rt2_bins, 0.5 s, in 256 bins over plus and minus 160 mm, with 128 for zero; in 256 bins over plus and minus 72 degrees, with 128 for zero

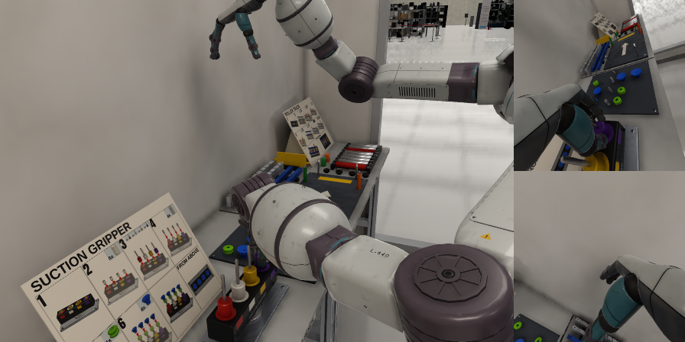R 837 -53 582, 0 0 -100, 100 0 0, 119, tips 21 -14 152, 30 130 154, 6 130 155. L 625 269 111, 0 0 -100, -55 84 0, 22, tips 21 -37 152, 34 -80 154, 9 -79 154. Base. Camera 262 1032 670, 40 -84 -36, -91 -42 -4

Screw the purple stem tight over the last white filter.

0 128 128 128 128 128 128 0 128 128 128 128 128 128 128 128 128 128 128 128 128 128 143 200 127 142 132 129 120 130 128 119 131 128 128 128
